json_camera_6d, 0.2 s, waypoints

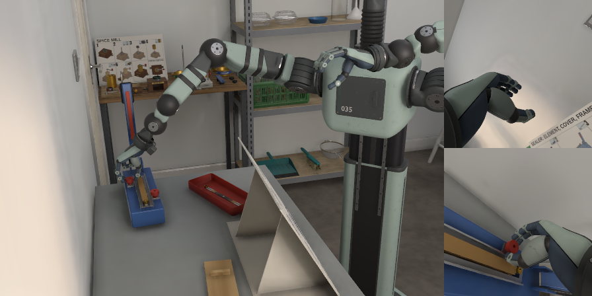R -292 95 1595, 4 92 38, -100 2 4, 26, tips 11 19 104, 21 59 105, 5 57 104, -8 34 49. L 246 -171 1212, -71 71 3, 63 62 47, 49, tips 12 -8 104, 17 -70 105, 4 -70 105, -11 -71 102. Base. Camera 755, -4 -93 -37
{"right": {"position": [-0.292, 0.095, 1.595], "rotation": [-0.033, 0.380, -0.924, -0.999, 0.023, 0.045], "gripper": 0.026, "thumb": [0.011, 0.019, 0.104], "index": [0.021, 0.059, 0.105], "middle": [0.005, 0.057, 0.104], "ring": [-0.008, 0.034, 0.049]}, "left": {"position": [0.246, -0.171, 1.212], "rotation": [-0.312, -0.349, 0.884, 0.633, 0.617, 0.467], "gripper": 0.049, "thumb": [0.012, -0.008, 0.104], "index": [0.017, -0.070, 0.105], "middle": [0.004, -0.070, 0.105], "ring": [-0.011, -0.071, 0.102]}, "base": [0.000, 0.000, 0.000]}

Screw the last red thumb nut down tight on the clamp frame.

{"right": {"position": [-0.293, 0.097, 1.595], "rotation": [0.368, 0.329, -0.870, -0.929, 0.176, -0.326], "gripper": 0.029, "thumb": [0.011, 0.019, 0.104], "index": [0.021, 0.060, 0.105], "middle": [0.005, 0.059, 0.104], "ring": [-0.008, 0.034, 0.051]}, "left": {"position": [0.246, -0.172, 1.213], "rotation": [-0.313, -0.346, 0.885, 0.633, 0.618, 0.466], "gripper": 0.049, "thumb": [0.013, -0.008, 0.104], "index": [0.017, -0.070, 0.105], "middle": [0.004, -0.070, 0.105], "ring": [-0.011, -0.071, 0.102]}, "base": [0.000, 0.000, 0.000]}
